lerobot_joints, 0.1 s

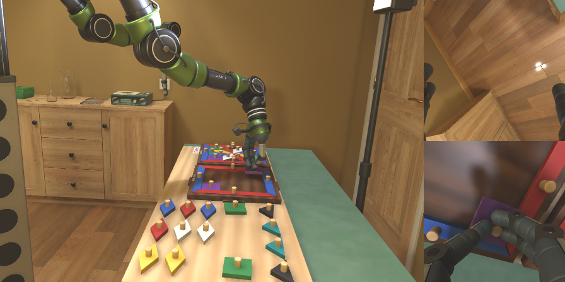R joints 13 21 55 -34 -81 -77, 547 -376 65, 3 11 -99, 33 94 11, 3, tips 0 -10 145, 12 5 145, -12 13 147. L joints 0 37 62 0 -110 0, 727 221 255, 48 0 -88, -88 0 -48, 126, tips 0 75 145, 12 -74 147, -12 -74 147. Torso joints 831. Base. Camera -350 -1049 427, 70 67 -25, 70 -71 4
{"right_j1.pos": 13.2, "right_j2.pos": 20.9, "right_j3.pos": 55.0, "right_j4.pos": -33.8, "right_j5.pos": -81.5, "right_j6.pos": -77.3, "right_grip.pos": 2, "right_thumb_x.pos": 0.0, "right_thumb_y.pos": -10.3, "right_thumb_z.pos": 144.9, "right_index_x.pos": 11.5, "right_index_y.pos": 5.3, "right_index_z.pos": 145.4, "right_middle_x.pos": -11.5, "right_middle_y.pos": 13.4, "right_middle_z.pos": 146.7, "left_j1.pos": 0.0, "left_j2.pos": 36.7, "left_j3.pos": 61.6, "left_j4.pos": 0.0, "left_j5.pos": -109.7, "left_j6.pos": 0.0, "left_grip.pos": 100, "left_thumb_x.pos": 0.0, "left_thumb_y.pos": 75.2, "left_thumb_z.pos": 145.4, "left_index_x.pos": 11.5, "left_index_y.pos": -74.1, "left_index_z.pos": 146.5, "left_middle_x.pos": -11.5, "left_middle_y.pos": -74.1, "left_middle_z.pos": 146.5, "t1.pos": 830.9, "forward.pos": 0.0, "left.pos": 0.0, "turn_left.pos": 0.0}

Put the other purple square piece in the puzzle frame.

{"right_j1.pos": 13.1, "right_j2.pos": 20.2, "right_j3.pos": 55.7, "right_j4.pos": -34.2, "right_j5.pos": -80.4, "right_j6.pos": -77.2, "right_grip.pos": 0, "right_thumb_x.pos": 0.0, "right_thumb_y.pos": -7.2, "right_thumb_z.pos": 143.7, "right_index_x.pos": 11.5, "right_index_y.pos": 5.5, "right_index_z.pos": 145.4, "right_middle_x.pos": -11.5, "right_middle_y.pos": 8.6, "right_middle_z.pos": 144.9, "left_j1.pos": 0.0, "left_j2.pos": 36.7, "left_j3.pos": 61.7, "left_j4.pos": 0.0, "left_j5.pos": -109.7, "left_j6.pos": 0.0, "left_grip.pos": 100, "left_thumb_x.pos": 0.0, "left_thumb_y.pos": 75.2, "left_thumb_z.pos": 145.4, "left_index_x.pos": 11.5, "left_index_y.pos": -74.1, "left_index_z.pos": 146.5, "left_middle_x.pos": -11.5, "left_middle_y.pos": -74.1, "left_middle_z.pos": 146.5, "t1.pos": 830.9, "forward.pos": 0.0, "left.pos": 0.0, "turn_left.pos": 0.0}
